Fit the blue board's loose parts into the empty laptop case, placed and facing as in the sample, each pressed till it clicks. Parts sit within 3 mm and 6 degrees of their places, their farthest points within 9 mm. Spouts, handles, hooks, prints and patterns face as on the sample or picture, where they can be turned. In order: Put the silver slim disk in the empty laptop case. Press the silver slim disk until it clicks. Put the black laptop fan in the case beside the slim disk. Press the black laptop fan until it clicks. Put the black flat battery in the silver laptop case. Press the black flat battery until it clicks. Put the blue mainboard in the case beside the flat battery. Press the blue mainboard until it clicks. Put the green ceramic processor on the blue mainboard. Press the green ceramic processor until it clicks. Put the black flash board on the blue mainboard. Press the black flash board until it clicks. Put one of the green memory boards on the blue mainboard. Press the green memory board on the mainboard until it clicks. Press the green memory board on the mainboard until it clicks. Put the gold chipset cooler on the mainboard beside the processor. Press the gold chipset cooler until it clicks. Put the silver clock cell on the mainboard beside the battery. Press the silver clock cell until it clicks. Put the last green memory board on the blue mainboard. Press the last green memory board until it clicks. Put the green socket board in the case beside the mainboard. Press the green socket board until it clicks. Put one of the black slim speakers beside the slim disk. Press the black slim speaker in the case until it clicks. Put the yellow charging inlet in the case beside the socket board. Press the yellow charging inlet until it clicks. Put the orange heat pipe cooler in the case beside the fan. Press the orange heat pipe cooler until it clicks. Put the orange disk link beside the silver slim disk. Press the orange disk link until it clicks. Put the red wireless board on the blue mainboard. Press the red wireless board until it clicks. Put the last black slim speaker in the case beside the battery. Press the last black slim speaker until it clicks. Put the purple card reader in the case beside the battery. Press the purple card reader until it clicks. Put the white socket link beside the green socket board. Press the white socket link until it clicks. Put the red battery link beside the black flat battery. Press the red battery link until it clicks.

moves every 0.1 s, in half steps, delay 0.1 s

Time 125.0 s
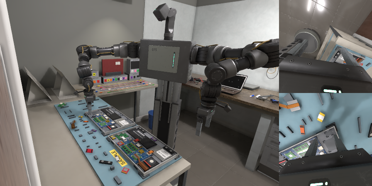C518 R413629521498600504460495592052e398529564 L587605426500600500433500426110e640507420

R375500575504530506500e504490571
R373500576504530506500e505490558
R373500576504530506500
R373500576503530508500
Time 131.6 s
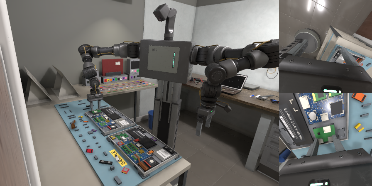C518 R424633531500600500421500439046e398529575 L587605426500600500433500426110e640507420

R500512500
R500508500500500500510
R500502500500500500504
R502496501
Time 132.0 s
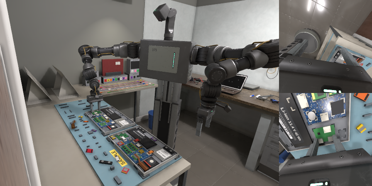C518 R424635531500600499421500439054e398530575 L587605426500600500433500426110e640507420

R502488501
R500486500
hold
hold
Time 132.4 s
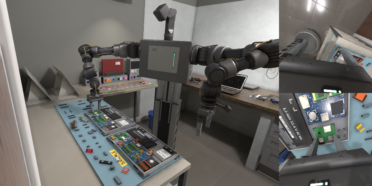C518 R424633531500600499421500439050e398530575 L587605426500600500433500426110e640507420

hold
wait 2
R506500491
R511500483
R513500479500502500500
